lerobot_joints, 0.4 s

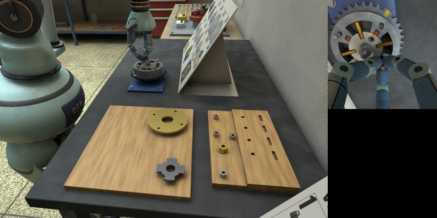R joints -26 8 135 -4 32 -110, 276 144 951, -3 1 -100, -75 66 3, 4, tips 0 -9 146, 8 4 147, -10 6 147. Torso joints 282. Base. Camera 443 -610 1246, -11 82 -57, 99 11 -3
{"j1.pos": -25.6, "j2.pos": 7.8, "j3.pos": 135.0, "j4.pos": -3.9, "j5.pos": 31.8, "j6.pos": -109.6, "grip.pos": 3, "thumb_x.pos": 0.0, "thumb_y.pos": -8.9, "thumb_z.pos": 146.4, "index_x.pos": 7.8, "index_y.pos": 4.4, "index_z.pos": 147.1, "middle_x.pos": -10.4, "middle_y.pos": 6.0, "middle_z.pos": 147.1, "t1.pos": 282.0, "forward.pos": 0.0, "left.pos": 0.0, "turn_left.pos": 0.0}

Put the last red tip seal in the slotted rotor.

{"j1.pos": -25.9, "j2.pos": 9.2, "j3.pos": 135.0, "j4.pos": -5.4, "j5.pos": 31.0, "j6.pos": -108.0, "grip.pos": 0, "thumb_x.pos": 0.0, "thumb_y.pos": -6.5, "thumb_z.pos": 145.2, "index_x.pos": 4.6, "index_y.pos": 3.2, "index_z.pos": 145.8, "middle_x.pos": -6.8, "middle_y.pos": 3.8, "middle_z.pos": 144.8, "t1.pos": 282.0, "forward.pos": 0.1, "left.pos": 0.0, "turn_left.pos": 0.0}
